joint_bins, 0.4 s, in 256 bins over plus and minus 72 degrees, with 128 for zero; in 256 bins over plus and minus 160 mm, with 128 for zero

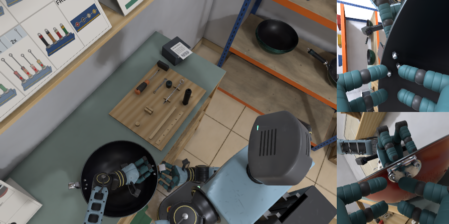R joints -24 2 -45 93 138 -35 -36, 262 179 60, 45 85 28, 84 -29 -45, 12, tips 19 -14 109, 19 14 109, -19 14 109, -19 -14 109. L joints 78 85 -114 117 -31 54 77, 306 181 81, -14 -89 -44, -5 45 -89, 12, tips 19 14 109, 19 -14 109, -19 -14 109, -19 14 109. Torso joints 726. Base. Camera 105 348 1090, 32 -34 -88, -60 -80 9

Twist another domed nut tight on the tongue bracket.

130 126 138 128 113 121 95 29 128 128 128 128 128 128 128 128 128 128 128 128 131 119 127 121 122 137 212 27 128 128 128 128 128 128 128 128 128 128 128 128 128 128 128 128
